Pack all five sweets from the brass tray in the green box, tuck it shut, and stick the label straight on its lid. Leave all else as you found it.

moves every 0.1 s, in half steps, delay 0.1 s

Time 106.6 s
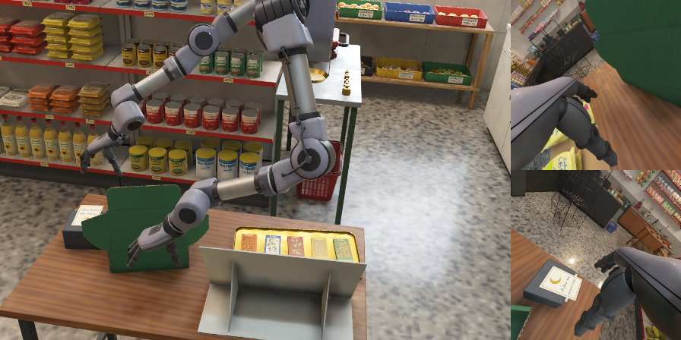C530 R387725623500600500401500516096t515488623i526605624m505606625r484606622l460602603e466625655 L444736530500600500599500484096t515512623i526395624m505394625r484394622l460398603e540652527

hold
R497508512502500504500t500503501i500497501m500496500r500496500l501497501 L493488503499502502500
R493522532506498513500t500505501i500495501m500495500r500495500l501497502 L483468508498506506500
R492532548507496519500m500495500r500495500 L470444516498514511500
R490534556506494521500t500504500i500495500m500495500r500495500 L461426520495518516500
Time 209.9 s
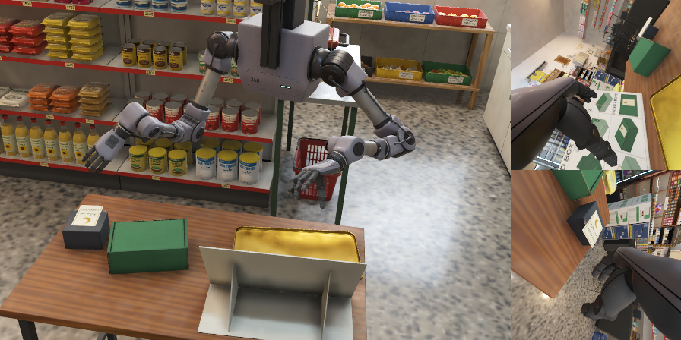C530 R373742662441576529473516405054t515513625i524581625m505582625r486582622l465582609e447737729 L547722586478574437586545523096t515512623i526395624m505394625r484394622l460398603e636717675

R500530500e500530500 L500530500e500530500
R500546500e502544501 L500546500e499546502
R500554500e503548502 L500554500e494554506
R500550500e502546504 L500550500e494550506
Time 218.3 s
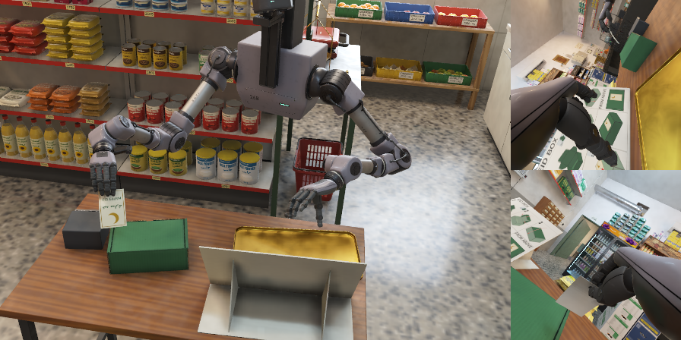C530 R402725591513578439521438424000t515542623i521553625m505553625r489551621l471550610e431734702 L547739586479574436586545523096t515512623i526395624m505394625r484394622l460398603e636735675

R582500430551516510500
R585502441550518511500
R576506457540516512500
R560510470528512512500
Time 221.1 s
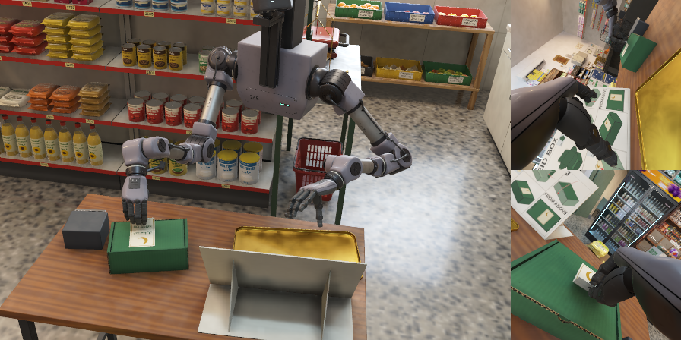C530 R422751593502598479513479403000t515542624i521553625m505553624r489551621l471550610e458738688 L547739586478574437586545523096t515512623i526395624m505394625r484394622l460398603e636735675

R499502502502500501500t501508497i500494498
R499506497513500502500t500503499i500498499m500499499
R501510491525500502500t500499500i500501500m500500499
R501510488531500504500m500501500r500501500l500501500
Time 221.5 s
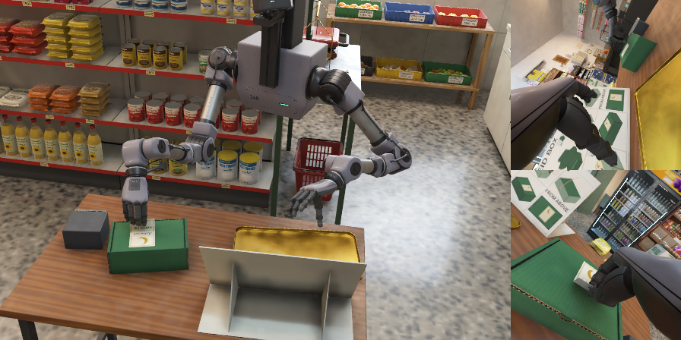C530 R422752593501599485514485402000t515541624i521553625m505554625r489551621l471550610e458737687 L548739587478574437586545523096t515512623i526395624m505394625r484394622l460398603e636735675

R502514489534502503500t500499500i500501500m500501500r500502500l500502500
R503518492534502503500i500501500m500501500r500502500
R503522492531500504500t499496500i500503500m500503500r500504500l499504500
R503524499521500502500t499491501i501508500m500508501r499509500l498508500
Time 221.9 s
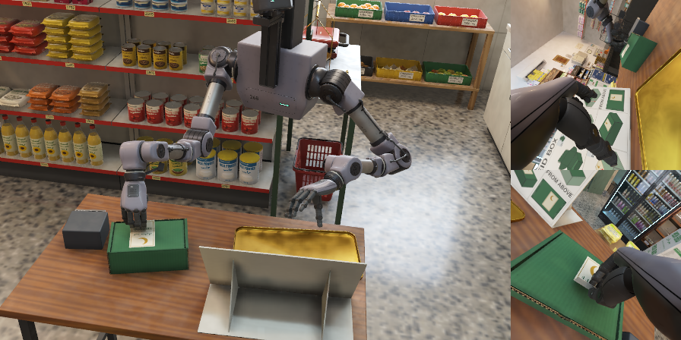C530 R422753592499600508513508401000t515541623i521555625m505555624r489553621l471551609e458727678 L547739586478574436586545523096t515512623i526395624m505394625r484394622l460398603e636735675

R502524508509500501500t499485501i501511499m500511500r499512501l498511500
R500522522t500481501i501511500m500511500r499512501l497512500
R500512526t500482499i501511500m500511500r499511500l497514500
R497504534t500482499i501512501m500510501r499509500l498511500
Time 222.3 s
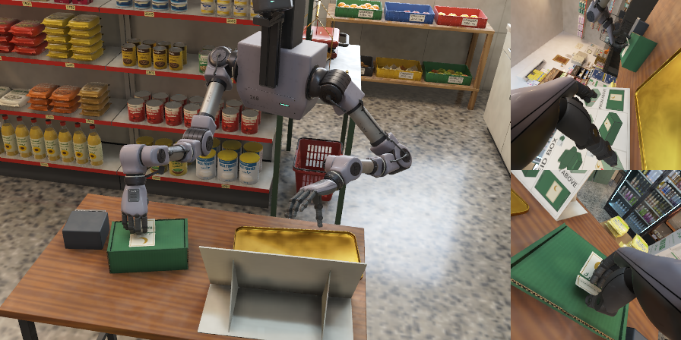C530 R422756594498599514513514402025t515526624i522564624m505567624r487567622l468565610e458724676 L547739586478574437586545523096t515512623i526395624m505394625r484394622l460398603e636735675

R495504540t500484499i501514501m500509501l498508500
R493506543t500497500i501511501m500507501
R495508540t500506501m500501500
R498510513t500508501i500500501m500498500
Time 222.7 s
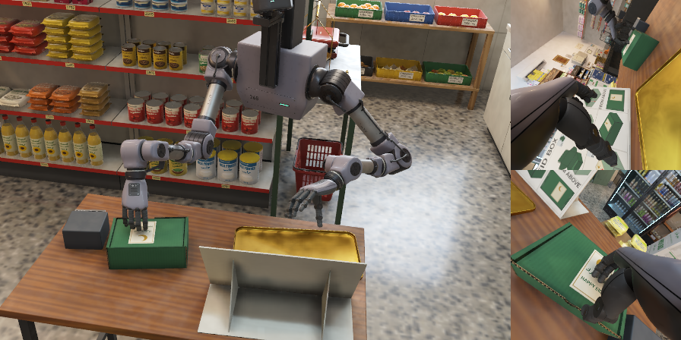C530 R421755601498599512513513402052t515512623i524580625m505577625r487574622l466575610e459730680 L547739586478574437586545523096t515512623i526395624m505394625r484394622l460398603e636735675

R504510483t500506501i500497501
R505510463i500497501
R507508457i500502501
R508506455
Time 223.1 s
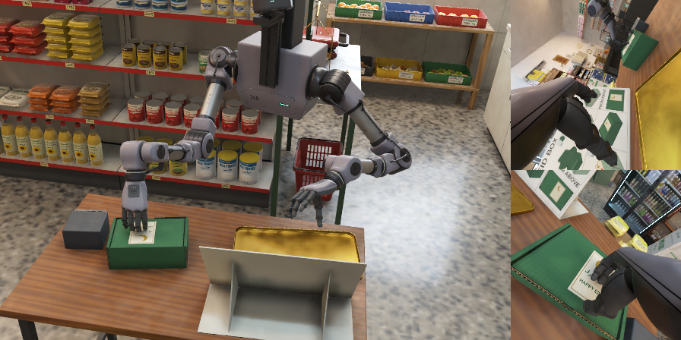C530 R421756597498599513513513402038t515519624i523570625m505573625r487574622l466575610e458728679 L547739586478574437586545523096t515512623i526395624m505394625r484394622l460398603e636735675

R509506453i501508501
R510506452i501509502m500502501
R510506452i501510502
R508508455i501511502m500503502
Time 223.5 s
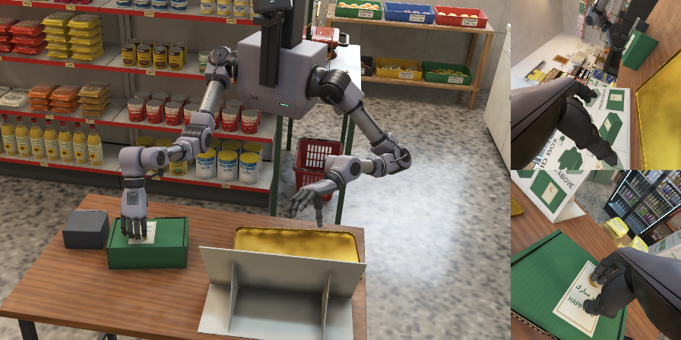C530 R422755588498599514513514402037t515519625i523570625m505573625r487574622l466575610e458720673 L547739586478574436586545523096t515512623i526395624m505394625r484394622l460398603e636735675

R508508459i501512501m500503501
R507508476i501512501
R506510492i501513501
Ri501510501
